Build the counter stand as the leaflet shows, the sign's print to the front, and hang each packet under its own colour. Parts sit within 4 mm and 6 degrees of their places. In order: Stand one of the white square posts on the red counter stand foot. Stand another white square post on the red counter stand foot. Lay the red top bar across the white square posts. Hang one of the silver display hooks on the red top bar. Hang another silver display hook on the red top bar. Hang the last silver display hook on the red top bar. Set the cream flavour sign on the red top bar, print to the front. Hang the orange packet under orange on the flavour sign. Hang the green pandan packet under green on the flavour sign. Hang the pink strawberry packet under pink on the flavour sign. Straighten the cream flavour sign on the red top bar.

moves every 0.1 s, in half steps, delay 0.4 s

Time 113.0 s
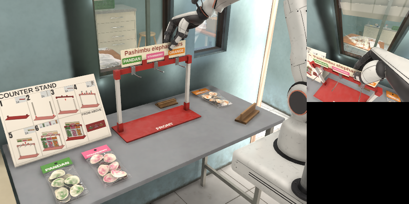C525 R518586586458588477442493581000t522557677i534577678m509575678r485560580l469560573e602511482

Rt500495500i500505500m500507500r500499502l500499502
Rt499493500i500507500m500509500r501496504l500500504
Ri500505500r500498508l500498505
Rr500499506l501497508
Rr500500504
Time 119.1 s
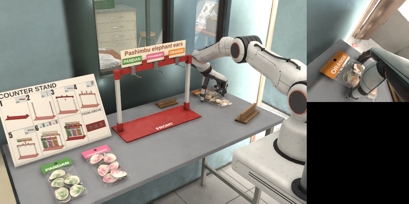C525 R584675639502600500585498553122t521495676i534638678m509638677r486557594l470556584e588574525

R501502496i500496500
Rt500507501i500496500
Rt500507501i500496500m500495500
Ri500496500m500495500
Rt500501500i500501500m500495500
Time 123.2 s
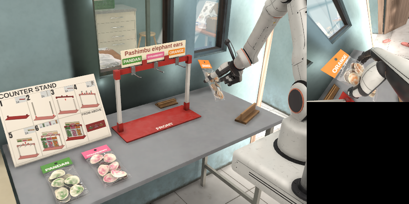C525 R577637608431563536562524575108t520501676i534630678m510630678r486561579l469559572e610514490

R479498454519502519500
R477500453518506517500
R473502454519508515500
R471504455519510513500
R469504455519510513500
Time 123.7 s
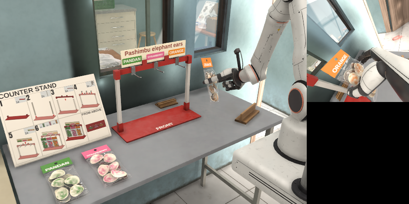C525 R572634596421541545557520580108t520501676i534630678m509630678r486561579l469559572e611514490

R470504457518512511500
R470506459516512510500
R468504460515512508500
R468504460514512506500
R466506460514512506500
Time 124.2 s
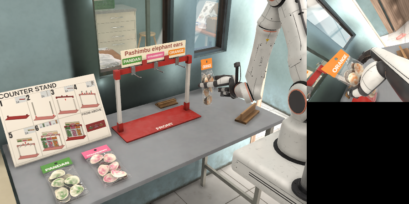C525 R566633584422523558561513578108t521501676i534630678m509630678r486561579l469559572e602519495

R463506463514512506500
R459504469512512505500
R452504475511514503500
R444506482513518502500
R438508490511520501500
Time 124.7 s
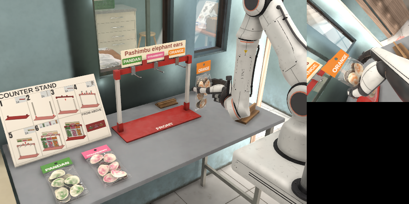C525 R558633574429511569570506571108t521501676i534630678m509630678r486561579l469559572e585527497

R443508499509518501500
R457506503505512503500
R478502503503506501500
hold
R502498499
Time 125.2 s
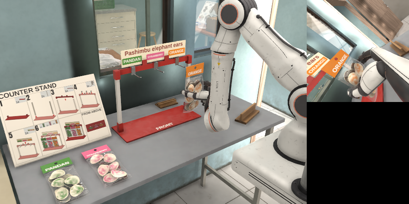C525 R545634569441503580580498560108t521501676i534630678m509630678r486561579l469559572e565535490

hold
hold
hold
hold
R503500501
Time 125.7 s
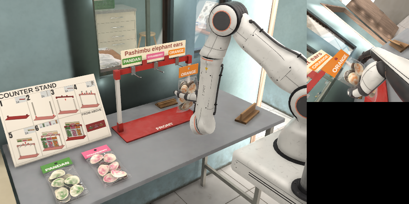C525 R540635570446500584584497554108t521501676i534630678m509630678r486561579l469559572e559539488

hold
R504498499
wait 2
R494496508497502499500
R487496519494502500500
R486496521496500499500
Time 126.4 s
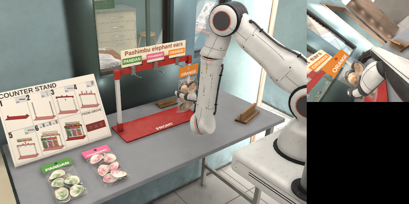C525 R540635570445500584584497554108t521501676i534630678m509630678r486561579l469559572e559539488

R489500518497500499500
R490502516
R488502516
R486500521
R483498526
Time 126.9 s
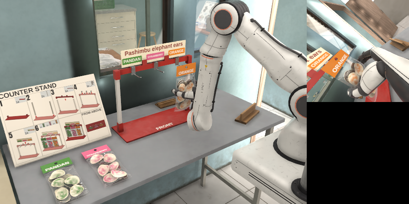C525 R537635574446503584584498554108t521501676i534630678m509630678r486561579l469559572e560538488

R487502525
R490504520
R495500510
hold
R501498497
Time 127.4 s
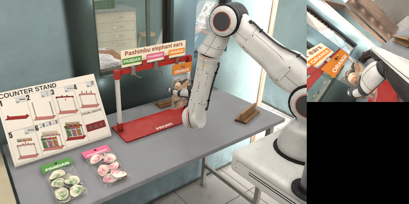C525 R533635580446503584584498554108t521501676i534630678m509630678r486561579l469559572e560540490

hold
hold
hold
Rt501509501i500496501m500496500
Rt501500500i500499500m500499500
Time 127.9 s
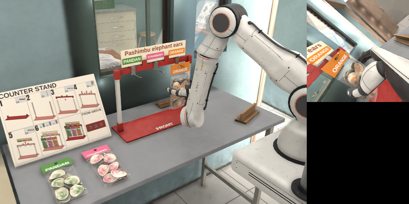C525 R531636582446503584584498554108t521501676i534630678m509630678r486561579l469559572e560541491

Rt500499500i500501500m500501500
Rt500499500i500502500m500502500
Rt500499500i500503500m500503500
Rt500498500i500503500m500503500
Rt500495500i500506500m500506500r500498505l500498505
Rt500496500i500504500l500498504
Rr500498510l501498508
Rt500500501r500498507l501499505
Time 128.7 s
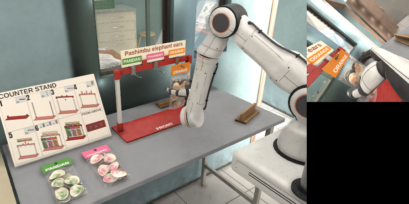C525 R531636582446503584584498554113t521499676i534633678m509632678r486561579l469559572e560541491

Rr500500505
Rt501501500r500500503l500500502
Rr500500503l500500502
Rl500500502
Rr500499502l501500502
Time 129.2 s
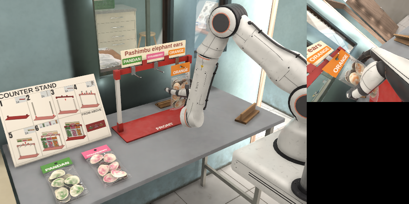C525 R531636582446503584584498554123t521494676i534638678m509638678r486558589l469556580e560541491

R509498489
R521498472l501499502
R529498459
R532498454499498498500
R525500452500492494500
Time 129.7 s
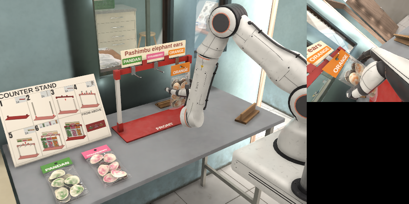C525 R531636582446503584584498554122t521495676i534638678m509638678r486557593l469556583e560541491

R510500453502480487500
R497502451505474482500
R486502448504470480500
R473504448504468480500
R468504452505468482500
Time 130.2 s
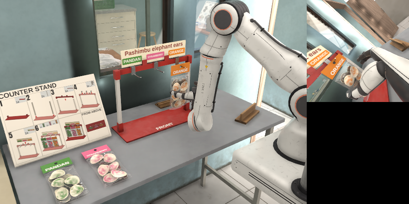C525 R537636572444505583583496556122t522495676i534638678m509638678r486557594l470555585e560538488

R460506454505468482500
R457506457505468482500
R453506458505466482500
R452506461505466484500
R451506463507466483500
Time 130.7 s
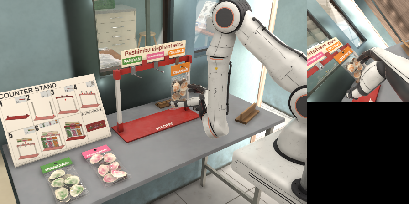C525 R531638557426516565562481576122t521495676i534638678m509638678r486557594l470555585e561536488

R446506463507464483500
R447506465508466485500
R447506466508466485500
R447506465510464484500
R447504465510464484500
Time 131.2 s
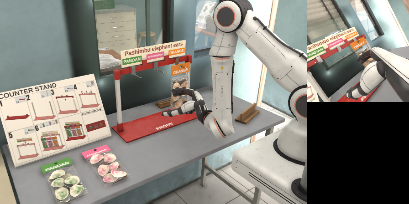C525 R516641544413527541533469589122t521495676i534638678m509638678r486557594l470555585e563536489

R447506466510466484500
R447506466510466484500
R447504466510466484500
R447504466510466484500
R449504466512466486500
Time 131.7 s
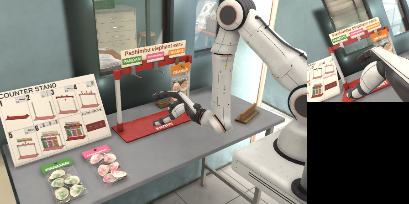C525 R501644533408537515498459591122t522495676i534638678m509638678r486557594l470555585e566535491

R449504466512466486500
R449504466512468486500
R447502466512468486500
R447502466512468486500
R447502465514468485500
